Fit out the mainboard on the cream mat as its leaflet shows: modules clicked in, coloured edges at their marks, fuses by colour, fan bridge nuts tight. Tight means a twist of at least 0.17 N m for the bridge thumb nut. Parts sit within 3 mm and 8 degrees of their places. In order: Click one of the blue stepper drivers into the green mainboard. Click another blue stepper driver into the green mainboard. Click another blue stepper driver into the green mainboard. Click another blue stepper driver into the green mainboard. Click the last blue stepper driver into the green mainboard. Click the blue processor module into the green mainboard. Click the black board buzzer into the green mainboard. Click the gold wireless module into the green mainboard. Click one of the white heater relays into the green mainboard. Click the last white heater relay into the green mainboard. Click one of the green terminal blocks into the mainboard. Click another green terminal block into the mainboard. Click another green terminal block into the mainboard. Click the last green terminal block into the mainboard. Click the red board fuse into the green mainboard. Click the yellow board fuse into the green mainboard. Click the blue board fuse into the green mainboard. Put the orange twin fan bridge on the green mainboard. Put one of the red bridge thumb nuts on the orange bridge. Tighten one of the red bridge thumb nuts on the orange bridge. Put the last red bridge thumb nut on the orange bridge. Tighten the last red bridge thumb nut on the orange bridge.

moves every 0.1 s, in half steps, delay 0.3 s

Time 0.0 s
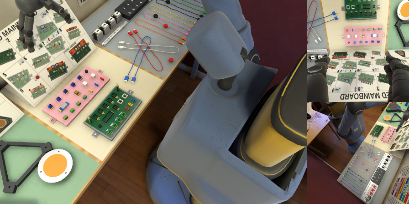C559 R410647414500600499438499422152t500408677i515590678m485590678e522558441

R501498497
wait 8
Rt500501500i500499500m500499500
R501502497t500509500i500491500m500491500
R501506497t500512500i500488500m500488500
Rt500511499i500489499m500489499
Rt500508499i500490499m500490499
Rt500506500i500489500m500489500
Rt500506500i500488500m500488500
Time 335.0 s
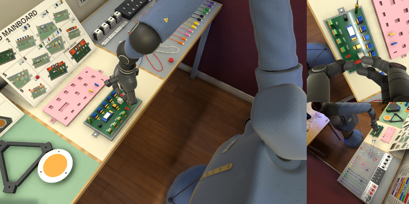C559 R477701378485599502449491585007t500483659i515517661m485507659e574568430

R501514497
R501504497
hold
hold
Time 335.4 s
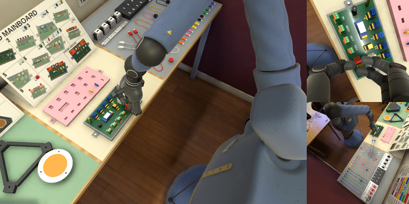C559 R480710374484599501449491586007t500483659i515517661m485507659e570571431

R501500494497502499500
R500504493493502500500
R501506494
hold
R501500497
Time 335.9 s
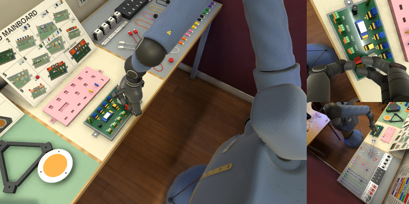C559 R480711373485599500449492586007t500483659i515517661m485507659e570571432

hold
hold
hold
R502500499
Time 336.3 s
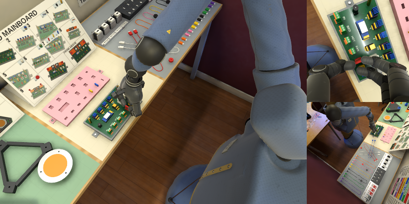C559 R480712373485599498450494586007t500483659i515517661m485507659e570573434

hold
R501502497
R501502497
R501504497
hold
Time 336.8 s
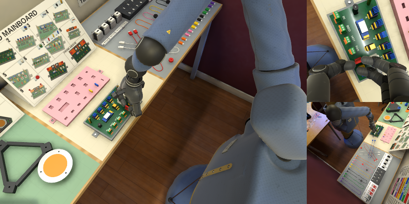C559 R480712373485599498450494586007t500483659i515517661m485507659e570573434

R500504500
hold
hold
hold
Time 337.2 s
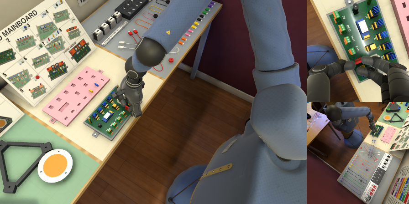C559 R480713373485599498450494586007t500483658i515517661m485507659e569574434

R501504497504500502500t500506497i500492497m500497499
R501506497506498506500t500510495i500489495m500494497
R502508496t500511494i500488494m500494496
R502510496501500502500t500511495i500487494m500495497
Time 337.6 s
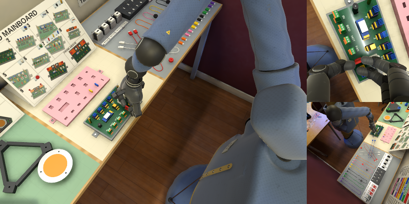C559 R480713373484599498450494586007t500483659i515517661m485507659e569574435

R501512497
R502512499
R502514499
hold
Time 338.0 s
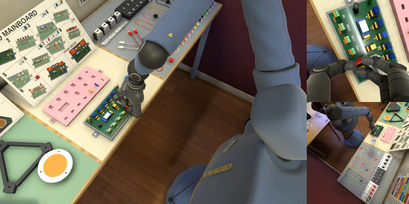C559 R480714373481598501449490586001t500485657i515517660m485501656e569573434

hold
R501514497499498498500t500511494
R501514497499496498500
R501516497499496498500
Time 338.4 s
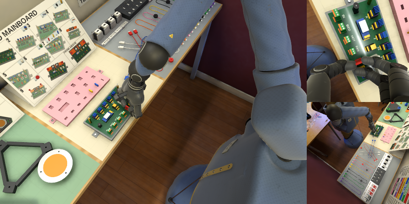C559 R480714373480598501450489586001t500485658i515517659m485500655e569573433

R501516497499496498500
hold
R499514498
Re490508504
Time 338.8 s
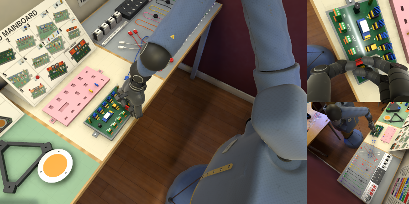C559 R480714373478598502448487585000t500486657i515518659m485500655e569573433

hold
R499514498
Rt500508495i500486495
R499512498t500506497i500488496m500501501
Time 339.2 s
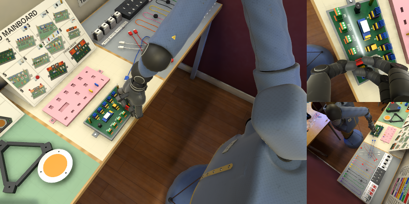C559 R480714373477597503448485584000t500487657i515518660m485500655e569572433

R499508498t500505498i500489497m500502502
R499504498t500504498m500503502
R499502498i500490497
Rt500503499m500502501
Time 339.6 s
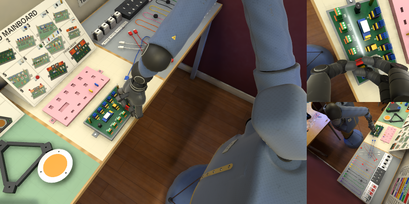C559 R480714373477597503448485584000t500487657i515519660m485500655e569572433

Ri500491497
Rt500503499m500501501
Rt500503499m500501501
R499504498501498497500
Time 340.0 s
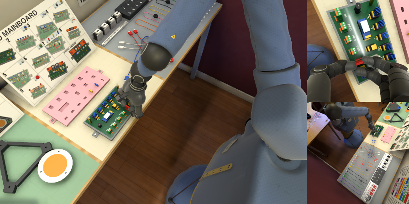C559 R480714373478598502447487584002t500486657i515519661m485503657e569572433

R499502498504498495500t500502499i500492497m500501500
R498500497507498493500
R498500497509496492500m500501500
R500500496509496492500
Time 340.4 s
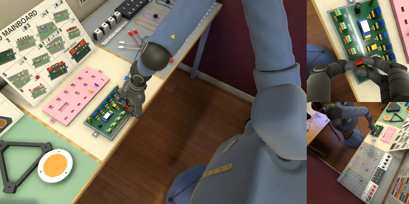C559 R480714373479598502447487584003t500485657i515518661m485504658e569572433

hold
hold
hold
hold
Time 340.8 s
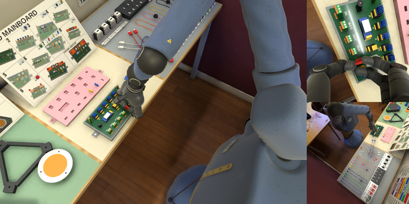C559 R480714373483598508445484582004t500485657i515518661m485505658e565569427

R502500496
hold
Rt500502500i500494498
Rt500501500i500498499
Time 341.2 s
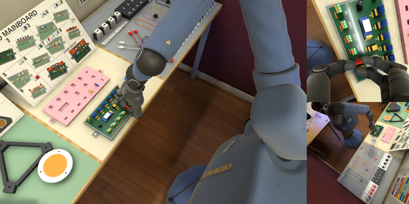C559 R480714373483598508444484582004t500485657i515518661m485505658e565569426

Rt500499500i500501500m500501500
Rt500498500i500502499m500503500
Rt500496500i500503500m500504500
Rt500496500i500504500m500504500
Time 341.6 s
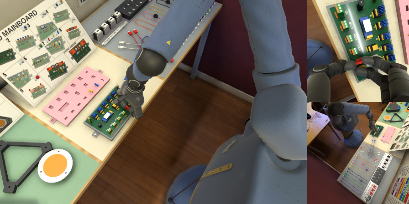C559 R481714372483598508444484582005t500485657i515519662m485505658e565569426

Rm500503500
Rt500500499i500504500
Rt500501500i500504501
Rt500501500i500504501
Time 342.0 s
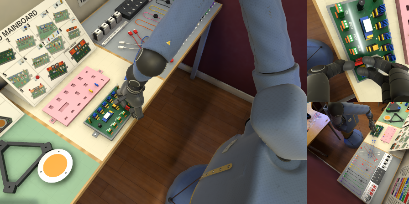C559 R481714372484598508444484582011t500481658i515521661m485509658e565569426

Rt500499500i500505501m500505500
R499498498t500498500m500509501
R499496498t500497501i500505500m500510501
Rt500497501i500505500m500507501
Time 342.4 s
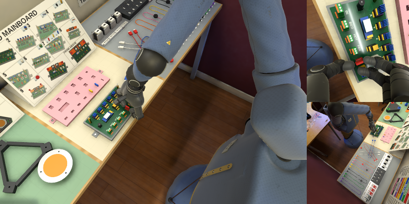C559 R481714372484598508444484582013t500481657i515523660m485510658e565569426

R501496497m500504501
R501496497
Ri500500501
Ri500495500
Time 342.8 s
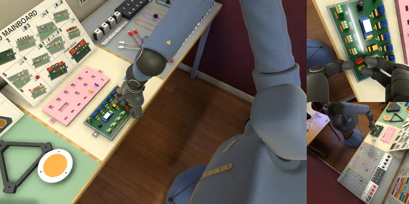C559 R481714372484598508444484582023t500478658i515527660m485520659e565569426

Ri500493499
Ri500495499
R500496500t500499500i500498500m500502500
R500488500
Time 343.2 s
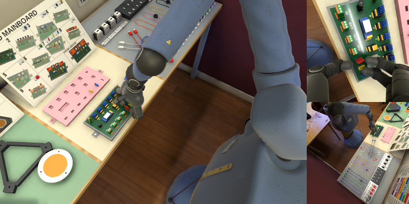C559 R481713372484598508444484582025t500477658i515527661m485521660e565569426

R499480498m500501500
R499476498
R501474497500502500500
R501478497499518498500e504488488
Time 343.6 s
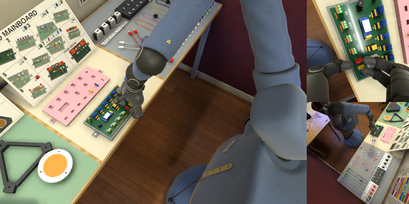C559 R481713373484598508444484582024t500476658i515523660m485523660e566569426

R500484496501538497500
R500490493500564496500t500502499i500498499m500499499
R501492494497584495500t500503500i500497500m500497500
R501492494493596497500t500501500i500499500m500499500e471510492
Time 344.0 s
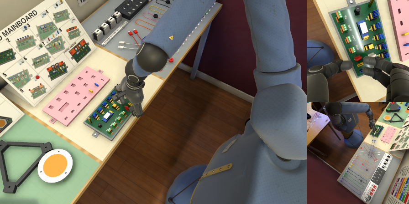C559 R481708373484598508449485584025t500476658i515523660m485523660e568566425

R501494494493600497500t500502501i500498501m500498501e473514498
R501496494493602497500t500501500i500499500m500499500
R501498494494602499500t500502499i500498499m500498499e480528522
R502496496493602500500t500500499m500499500
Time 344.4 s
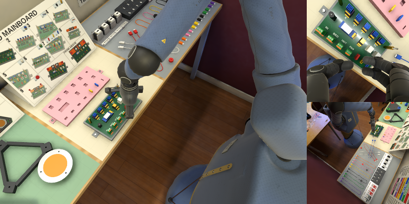C559 R481706372494599512502488599021t500478658i515521660m485521660e563566421

R504496495494600501500t500501499i500498499m500498499e494530536
R502498496495598503500t500500501i500500501m500500501
R502498496495598503500t500502500i500499500m500499500e503532543
R504500495493598504500t500503499i500498499m500498499
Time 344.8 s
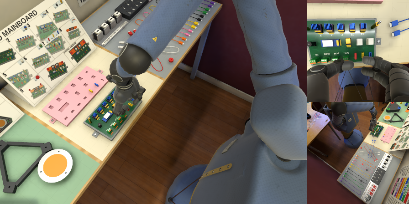C559 R481706371503600508569492572018t500479658i515519660m485520659e559572425

R504500495496596505500t500500501i500499500m500499500e510532543
R504502495496590505500i500500501
R503500493499580506500t500499501i500501501e508522528
R502502496499560503500
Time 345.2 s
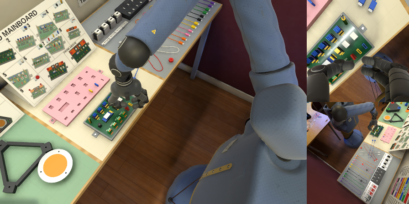C559 R482706371504600501600496508015t500481658i515518660m485519660e560578434

R502504496499534503500
R501504497501516502500
hold
hold
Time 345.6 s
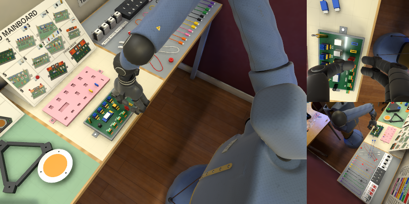C559 R483707370501600498588498452016t500480659i515518660m485519660e561583440

hold
R499502498
R498506497
R500508496503500501500
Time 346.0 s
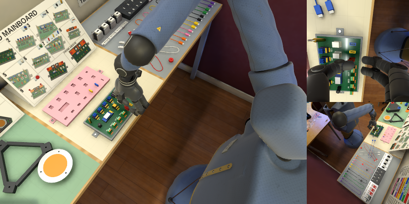C559 R483707370500600498584499446016t500480659i515518660m485519660e561583440

R500506496
R501504497
R499504498
R500504500
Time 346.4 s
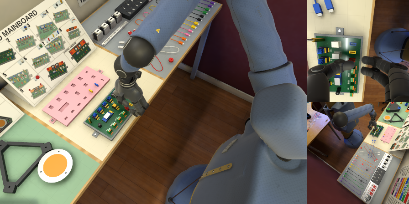C559 R482709370500600499584500446016t500480659i515519660m485519660e560584440

R501502497
hold
R501502497
Rt500499501
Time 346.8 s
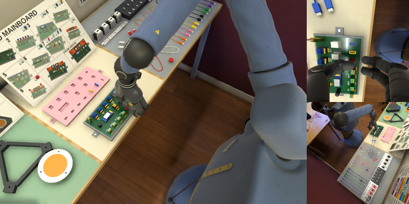C559 R482710370500600499584500446015t500481658i515518660m485519660e559584440

Rt500499502
hold
Rt500498502
R499502498t500498502
R499504498
R500504500t500497503
R500504500
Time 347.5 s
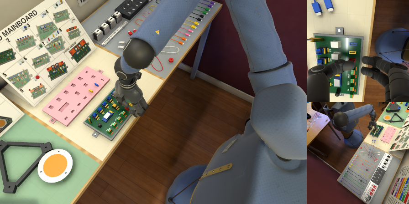C559 R482710370500600499584500446015t500481658i515519660m485519660e559584440

Rt500496504
R501504497
Rt500495504
Rt500495505
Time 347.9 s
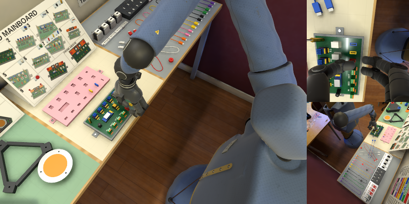C559 R482710370499600499584500446014t500482657i515519660m485519660e559585440

Rt500494505
hold
R501508497t500494505
R502510499t500493505
R502512499
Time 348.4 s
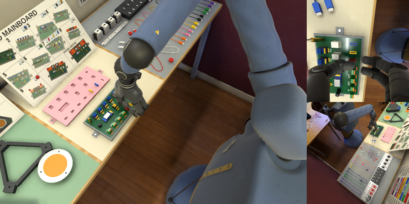C559 R482710370499600499584500446014t500482658i515519660m485519660e559585440

hold
R501514497t500492506
Rt500492507
hold
R502512499t500491508
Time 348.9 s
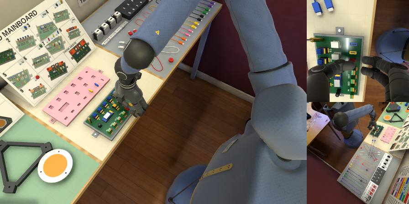C559 R482710370499600499584501446014t500482657i515519660m485519660e559585440

hold
hold
R503512498t500490509
R503510498
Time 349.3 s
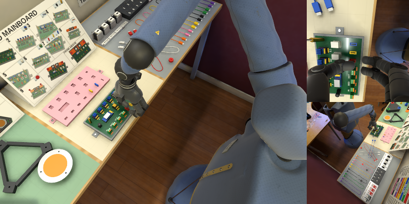C559 R482711370499600500584501446015t500481656i515519660m485519660e559585440

R505510497t500490509e497504502
Rt500490509e497504502
R505512497
hold
Rt500491508
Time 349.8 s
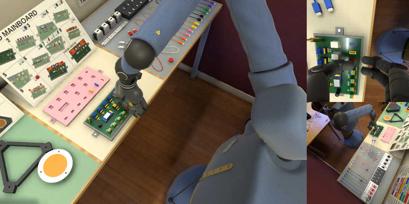C559 R482710370499600500584501446016t500480657i515519660m485519660e559584440

Rt500491508
hold
Rt500492508
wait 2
R503512498t500492507
R505510497
R505508497t500493506
R505506497
R505506497
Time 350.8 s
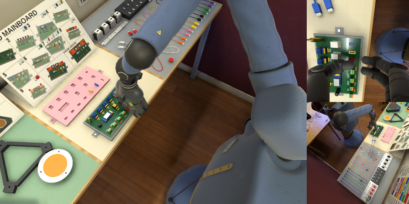C559 R483710370499600500584501446017t500479659i515519660m485519660e560584440

Rt500495504
Rt500496504
Rt500497503
Rt500498503
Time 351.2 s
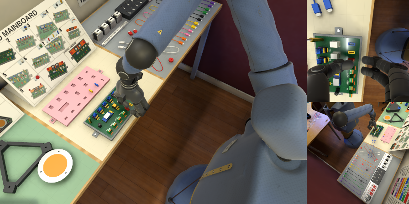C559 R483709369499600500584501446019t500477661i515519660m485519660e560584440

Rt500498502
Rt500499502
Rt500499501
Rt500500501
R504504495
Rt500500501
R502502496
R503500498
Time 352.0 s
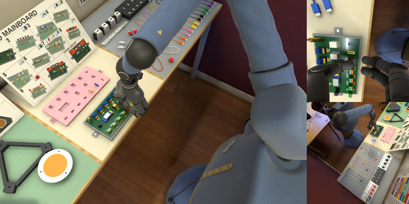C559 R483710369499600499584501446017t500479659i515519660m485519660e560584440

hold
hold
Rt500501500
hold
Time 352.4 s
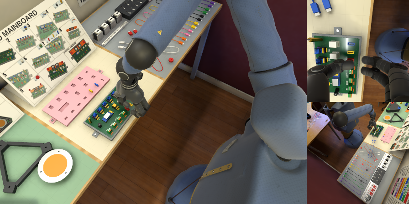C559 R483710369499600499584500446017t500479660i515519660m485519660e560584440

Rt500501499
hold
hold
Rt500501500
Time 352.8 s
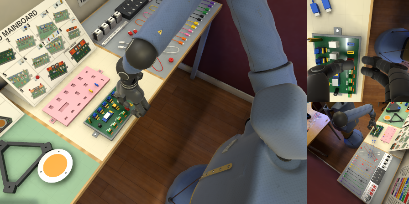C559 R484710369499600499584500446017t500479660i515519660m485519660e560584440

R501500497
R501502497
R501504497
R499504498
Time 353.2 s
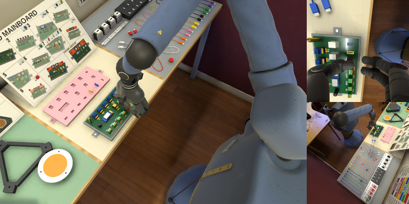C559 R484710369500600499584500446016t500480659i515519660m485519660e560584440

R499506498
R499506498t500498501
hold
hold
